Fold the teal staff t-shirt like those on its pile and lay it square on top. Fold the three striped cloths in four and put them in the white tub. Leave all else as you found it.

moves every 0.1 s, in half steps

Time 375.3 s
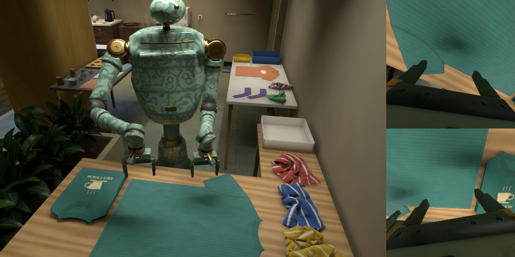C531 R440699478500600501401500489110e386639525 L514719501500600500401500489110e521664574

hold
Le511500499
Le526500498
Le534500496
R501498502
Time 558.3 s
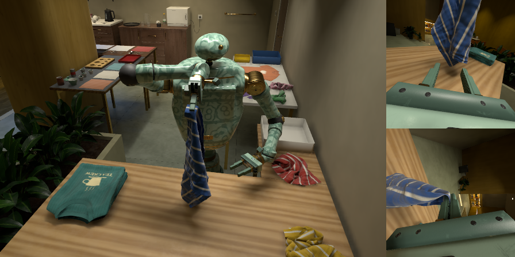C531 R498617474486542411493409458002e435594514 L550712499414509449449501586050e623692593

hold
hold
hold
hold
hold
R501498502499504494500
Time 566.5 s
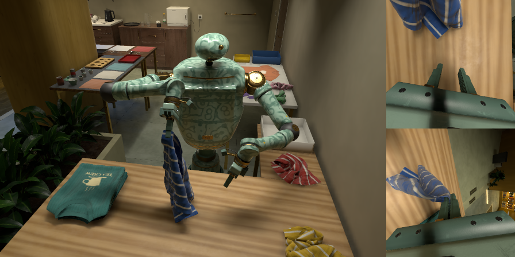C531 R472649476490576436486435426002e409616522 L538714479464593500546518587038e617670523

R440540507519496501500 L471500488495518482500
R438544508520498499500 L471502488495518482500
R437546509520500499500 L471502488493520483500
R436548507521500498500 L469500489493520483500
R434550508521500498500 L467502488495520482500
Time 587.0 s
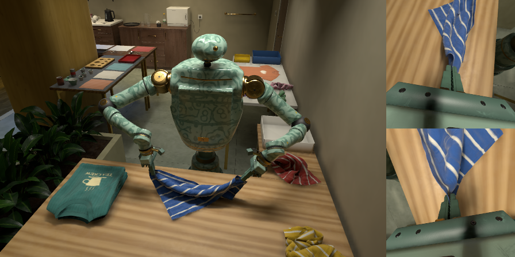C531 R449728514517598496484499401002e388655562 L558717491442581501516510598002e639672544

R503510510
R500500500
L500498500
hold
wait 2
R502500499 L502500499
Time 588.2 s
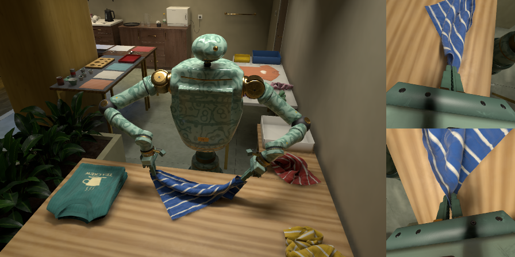C531 R449730517515599498484500401022e388656563 L559718492442582502516509598002e639672545

R471494527502500512500
R458466511502500517500
R467440481503500519500
R484430461503500519500
R495452469
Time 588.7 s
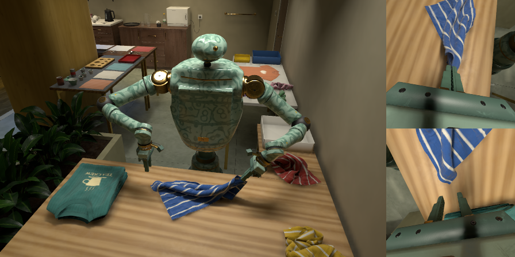C531 R442718514501600499484499401032e387651561 L559718492442582502516509598002e639672545

R500482487
hold
hold
hold
hold
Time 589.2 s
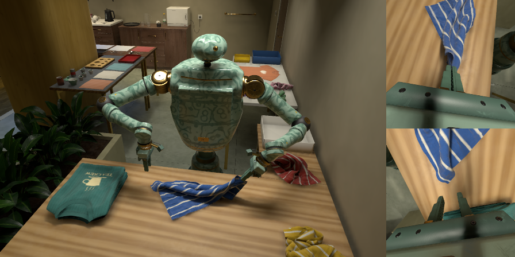C531 R442718514500600500484500401032e387650559 L559718492442582502516509598002e639672545

hold
R501502502
hold
hold
hold
R508498477500502500500
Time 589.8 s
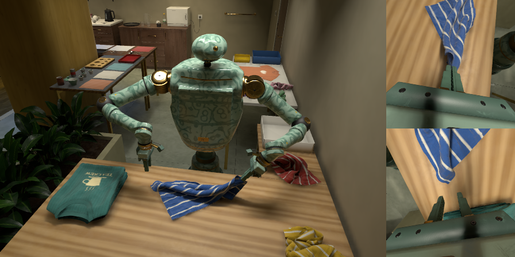C531 R442718513500600500484500401032e387650559 L559718492442582502516509598002e639672545

R518500457500504500500
R524500447
R524500444500504500500
R531504431500506500500
R540508418500506500500
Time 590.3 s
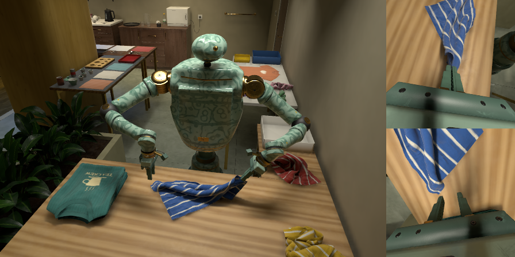C531 R449719497501600501480501402032e395654546 L559718492442582502516509598002e639672545

R545514415498506501500
R546518421498506501500
R547524427498508501500
R548528433498508501500
R549532442497506499500
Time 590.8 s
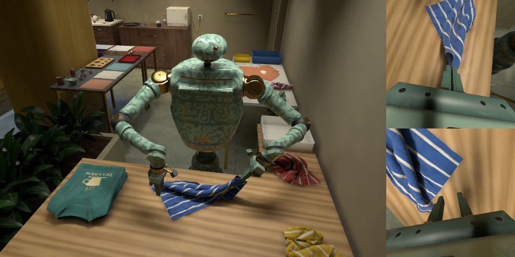C531 R462725476500600501474501404032e411659529 L559718492442582502516509598002e639672545

R550538449497506499500
R550544457497508499500
R551548464498508501500
R552554470500506500500
R550556478499506498500
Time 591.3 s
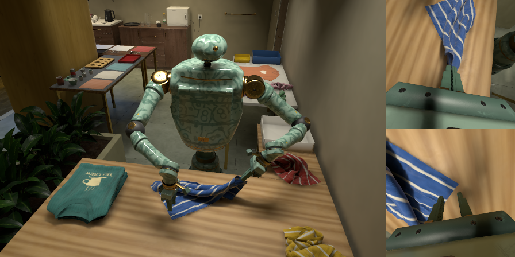C531 R476738466500600501468501405032e431666521 L559718492442582502516509598002e639672545

R530556488
R510552497
R500544500498500501500
R498534501
R501526502
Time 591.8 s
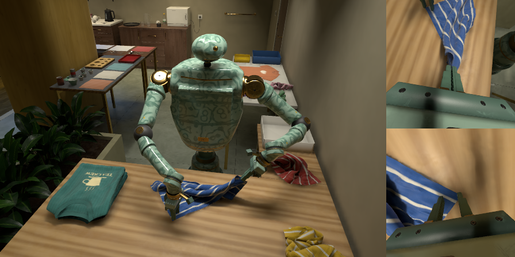C531 R478750465500600501466501406032e440671521 L559718492442582502516509598002e639672545

R499520503
hold
hold
R500502500
hold
R500502500500500500490
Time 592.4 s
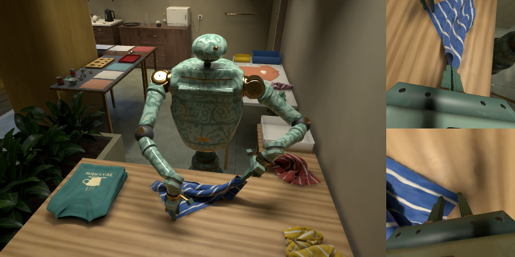C531 R478752465500600500466500406032e441672521 L559718492442582502516509598002e639672545

R500504504500500500490
R501504506500500500492
R503504510
R503504510500500500492
R503504514500500500492
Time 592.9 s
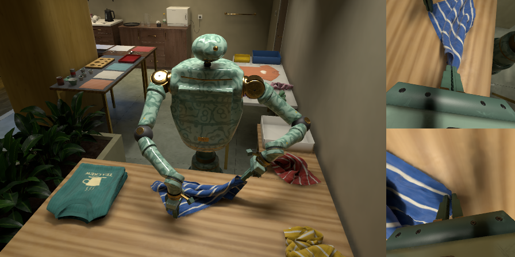C531 R479752466500600500467500406008e440672522 L559718492442582502516509598002e639672545

R504504516500500500495
R502504512
hold
hold
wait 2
R497482499e489486492
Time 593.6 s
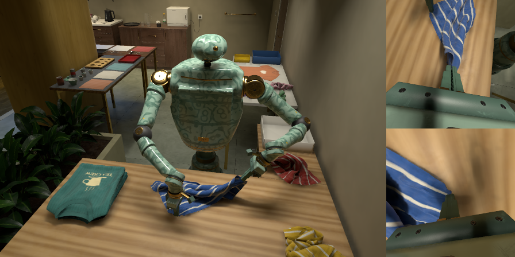C531 R480751468500600500467500406000e438673522 L559718492442582502516509598002e639672545

R495458496
R496444493
R496448493
R498468496
R499488498
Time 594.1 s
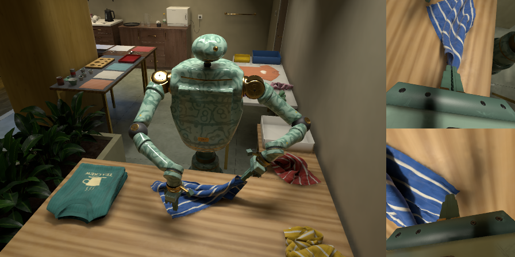C531 R479741466500600500467500406000e434667520 L559718492442582502516509598002e639672545

hold
hold
R500500509500500500523
R502504517500500500540
R504508516500500500540
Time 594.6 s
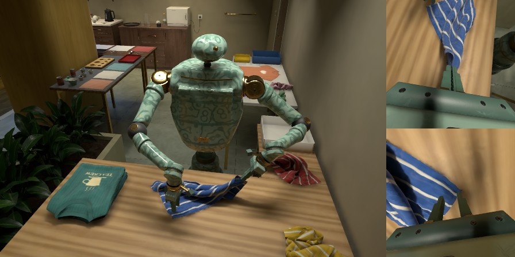C531 R479741468500600500467500406040e433668521 L559718492442582502516509598002e639672545

R503512510500498500515
R500524504
R501534502
R501536502
R500532500
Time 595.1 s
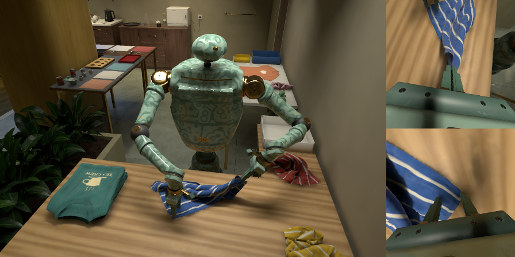C531 R479749469500600500467500406045e435671522 L559718492442582502516509598002e639672545

R500526500
R500520500
hold
R498504501
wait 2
R500504504500500500492
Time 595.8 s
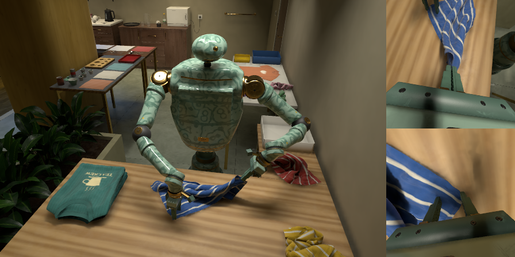C531 R479752469500600500467500405046e437672522 L559718492442582502516509598002e639672545

R502504508500500500490
R500504509500500500492
R501504511500500500490
R501504511
R503504510500500500490
